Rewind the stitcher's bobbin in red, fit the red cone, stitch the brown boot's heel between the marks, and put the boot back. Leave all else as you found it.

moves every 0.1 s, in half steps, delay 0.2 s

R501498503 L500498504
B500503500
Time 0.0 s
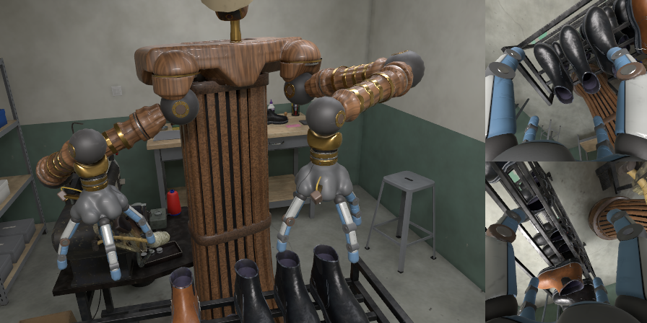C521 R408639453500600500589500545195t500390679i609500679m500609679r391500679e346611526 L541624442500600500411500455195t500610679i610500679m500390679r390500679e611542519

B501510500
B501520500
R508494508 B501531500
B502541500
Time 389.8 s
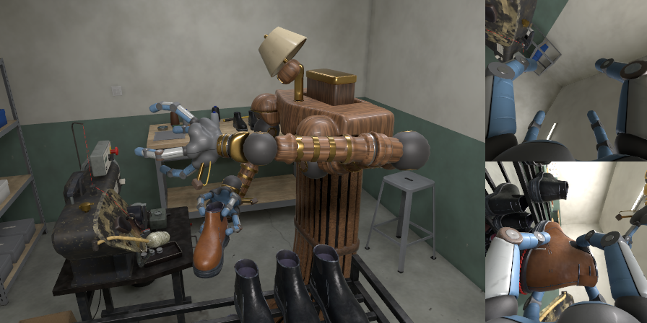C521 R470658517484499401428432512082t500445677i543498677m496547677r445505678e474728666 L441577485408501538462504408150t500585679i585500679m500415679r415500679e608590487

B524513501
B517510501
B510506501
hold
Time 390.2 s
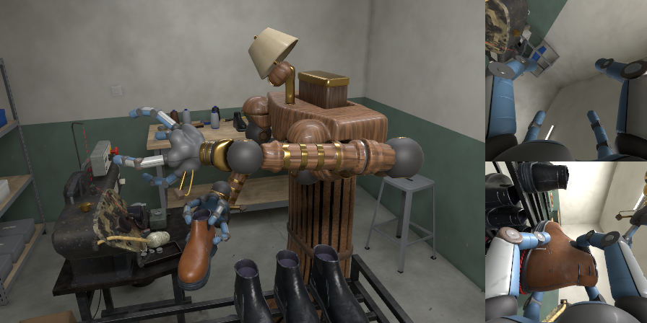C521 R461658506485499401428432512082t500445677i543498677m496547677r445505678e464728654 L432577473407501538462504408150t500585679i585500679m500415679r415500679e599590476

hold
hold
hold
hold
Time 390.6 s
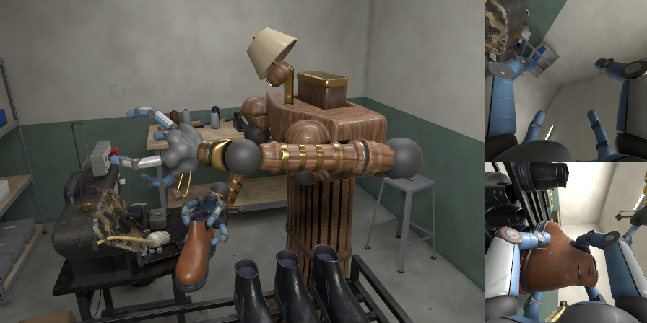C521 R461657505485499401428432512082t500445677i543498677m496547677r445505678e462728651 L432576472407501538462504407150t500585679i585500679m500415679r415500679e597590474

hold
hold
hold
R499496461498494499500
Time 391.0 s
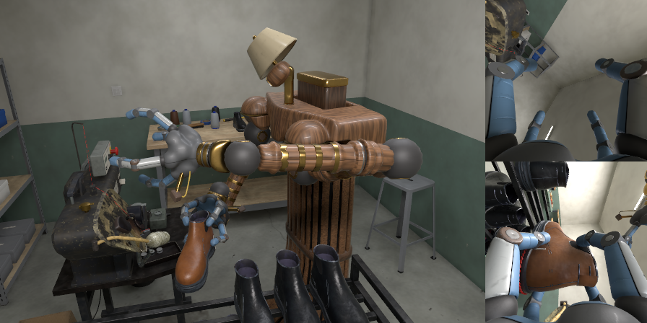C521 R460658505485499401428432512082t500445677i543498677m496547677r445505678e461728651 L431577472407501538463504407150t500585679i585500679m500415679r415500679e597590474

R494496417498488499500
R491498398500486500500 L500500500
R492498399500484500500
R493496404497484501500e446432443
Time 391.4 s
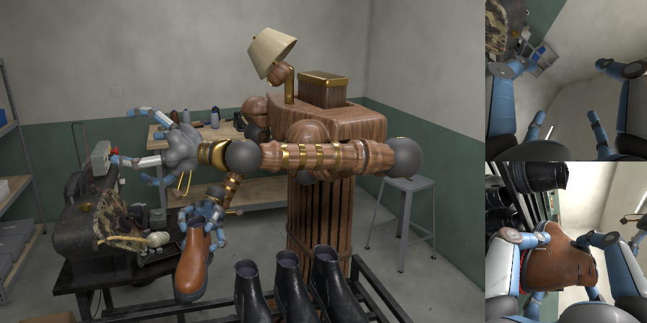C521 R459657493490499400427432508082t500445677i543498677m496547677r445505678e456723646 L432576472407501537463504407150t500585679i585500679m500415679r415500679e597590474

R494494406497486501500e450426442
R495496404498486499500
R495496404498484499500
R493498402500484500500
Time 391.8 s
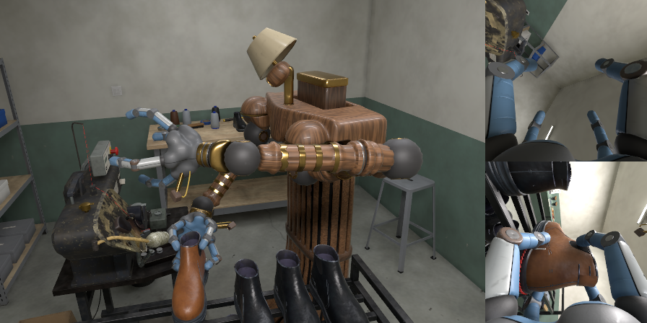C521 R458658470501500400427432499082t500445677i543498677m496547677r445505678e445709634 L431577472407501538463504407150t500585679i585500679m500415679r415500679e597590474

R493496404500486500500
R494500417500488500500
R493508434498490499500
R492524466
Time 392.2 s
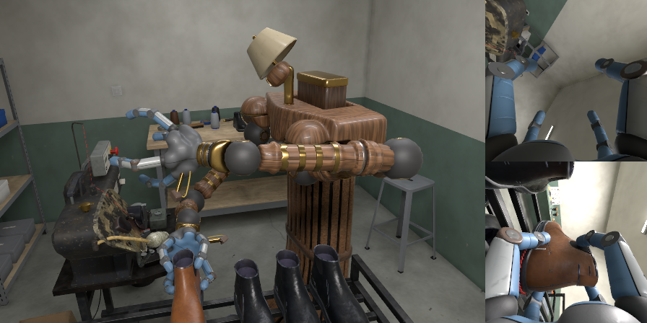C521 R457658448513500401427433490082t500445677i543498677m496547677r445505678e437689620 L431577472407501537463504407150t500585679i585500679m500415679r415500679e597590474

R494536493
R500530504
R500512504
R503504503
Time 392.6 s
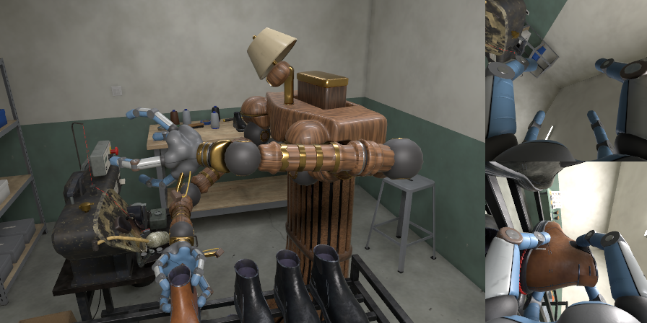C521 R455665441516500401427433488082t500445677i543498677m496547677r445505678e434678614 L431577472407501538463504407150t500585679i585500679m500415679r415500679e597590474

R503504503
hold
R501502503
hold
